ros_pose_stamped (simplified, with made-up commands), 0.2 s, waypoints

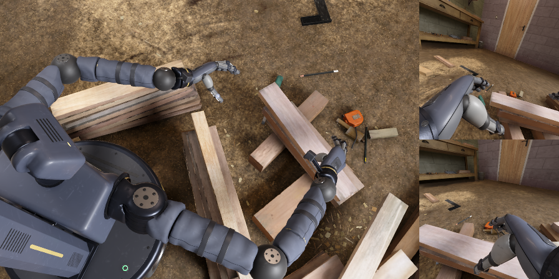R 512 -617 277, 45 40 -80, 80 -58 16, 96, tips 15 -9 124, 21 102 125, 4 102 125, -12 102 122, -28 102 104. L 576 -255 338, 2 -81 -58, -98 10 -17, 96, tips 15 9 124, 21 -102 125, 4 -102 126, -12 -103 122, -28 -102 104. Camera -72 -447 1575, 33 13 -93, 39 -92 1
right_pose: {position: {x: 0.5118, y: -0.6174, z: 0.2766}, orientation: {x: -0.834, y: -0.452, z: -0.310, w: 0.070}}
right_gripper: {position: 0.0960}
right_thumb: {thumb_x: 0.0153, thumb_y: -0.0089, thumb_z: 0.1240}
right_index: {index_x: 0.0207, index_y: 0.1024, index_z: 0.1251}
right_middle: {middle_x: 0.0038, middle_y: 0.1023, middle_z: 0.1251}
right_ring: {ring_x: -0.0122, ring_y: 0.1024, ring_z: 0.1217}
right_little: {little_x: -0.0278, little_y: 0.1020, little_z: 0.1036}
left_pose: {position: {x: 0.5756, y: -0.2552, z: 0.3378}, orientation: {x: 0.566, y: -0.686, z: 0.360, w: 0.283}}
left_gripper: {position: 0.0960}
left_thumb: {thumb_x: 0.0150, thumb_y: 0.0089, thumb_z: 0.1236}
left_index: {index_x: 0.0207, index_y: -0.1024, index_z: 0.1250}
left_middle: {middle_x: 0.0038, middle_y: -0.1023, middle_z: 0.1255}
left_ring: {ring_x: -0.0122, ring_y: -0.1027, ring_z: 0.1219}
left_little: {little_x: -0.0279, little_y: -0.1017, little_z: 0.1037}

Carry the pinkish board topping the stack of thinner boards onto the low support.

right_pose: {position: {x: 0.4940, y: -0.6163, z: 0.3126}, orientation: {x: -0.832, y: -0.456, z: -0.309, w: 0.071}}
right_thumb: {thumb_x: 0.0154, thumb_y: -0.0089, thumb_z: 0.1241}
right_index: {index_x: 0.0207, index_y: 0.1028, index_z: 0.1258}
right_middle: {middle_x: 0.0039, middle_y: 0.1022, middle_z: 0.1258}
right_ring: {ring_x: -0.0121, ring_y: 0.1026, ring_z: 0.1216}
right_little: {little_x: -0.0281, little_y: 0.1026, little_z: 0.1032}
left_pose: {position: {x: 0.5751, y: -0.2560, z: 0.3376}, orientation: {x: 0.566, y: -0.686, z: 0.360, w: 0.283}}
left_thumb: {thumb_x: 0.0151, thumb_y: 0.0090, thumb_z: 0.1235}
left_index: {index_x: 0.0206, index_y: -0.1025, index_z: 0.1250}
left_middle: {middle_x: 0.0039, middle_y: -0.1026, middle_z: 0.1259}
left_ring: {ring_x: -0.0122, ring_y: -0.1028, ring_z: 0.1218}
left_little: {little_x: -0.0275, little_y: -0.1019, little_z: 0.1032}
